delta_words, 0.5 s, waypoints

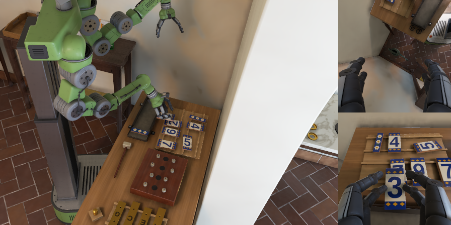R 99 1328 1302, 59 80 -12, -21 1 -98, 48, tips 18 -32 147, 18 32 147, -18 26 146, -18 -26 146. L 87 1047 1716, 21 97 -15, -96 18 -20, 126, tips 18 74 147, 18 -74 147, -18 -74 147, -18 74 147. Base. Camera 2209, 6 71 70, 100 -8 0

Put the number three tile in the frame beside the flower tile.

R left 90 near 80 tipnear 1 ccw 1 open 1t500500500i500501500m500480494r500520493 L right 1 tipaway 0 B500500500
